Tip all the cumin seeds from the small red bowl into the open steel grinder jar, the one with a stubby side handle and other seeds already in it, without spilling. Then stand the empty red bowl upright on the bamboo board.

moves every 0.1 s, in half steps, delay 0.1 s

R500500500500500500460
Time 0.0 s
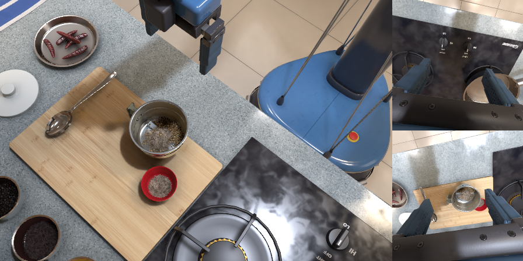C567 R498611332500600500576500435094e548576390 L580609262500600500576500435094e629575320

R500500491499498502460
R499500475496496507460
R500502453491494513500
R499502432488492519500 L502498501
R498502413486490522500
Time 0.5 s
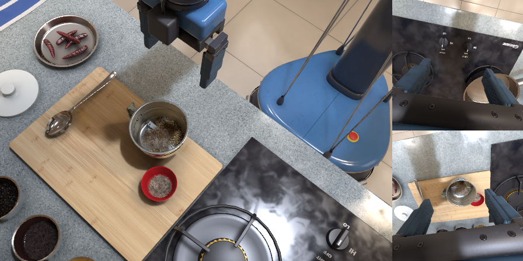C567 R498612325493600496578502438094e549575388 L580609262500600500576500435094e629575320

R496504399484488527500
R495504392480486530460
R496504394479486532460 L500500500
R496504408479486532471
R497506428481486528500
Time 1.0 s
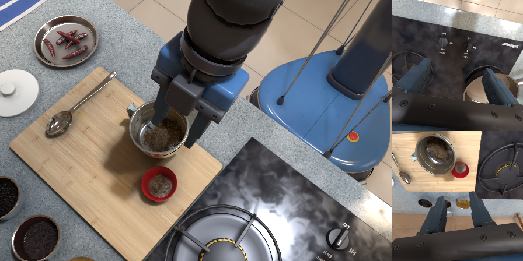C567 R497613297470593478583514446035e554568379 L580609262500600500576500435094e629576320

R496504451486490522500
R498502470490492515500
R497500485493496510500
R500502496
hold
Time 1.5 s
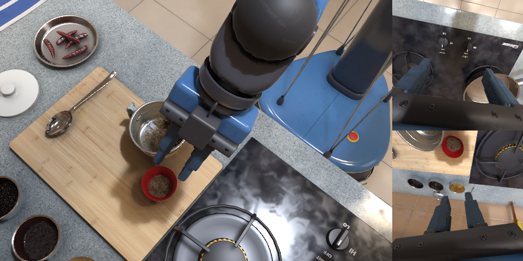C567 R496614287458585467584522450028e558568377 L580609262500600500576500435094e629575320

hold
hold
R500506500e500510500 L500508500e500508500
R500520500e500522500 L500520500e500522500
R500534500e500536500 L500532500e500534500
R500544500e500544500 L500542500e502542501
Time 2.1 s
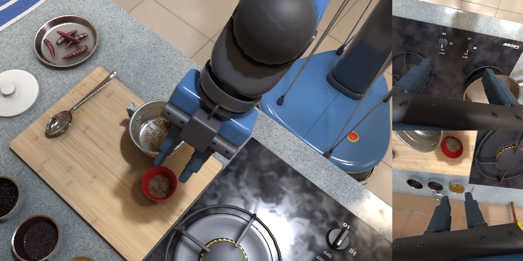C567 R496617287458584467584522450028e558571377 L580611262500600500576500435094e629578320

R500554500e501546503 L500554500e501548503
R500554500e500544500 L500556500e503548504
R500546500e500544500 L502546501e502544501
R502542501e500544500 L501542503e500544500
R501540503e500544500 L501540503e500542500
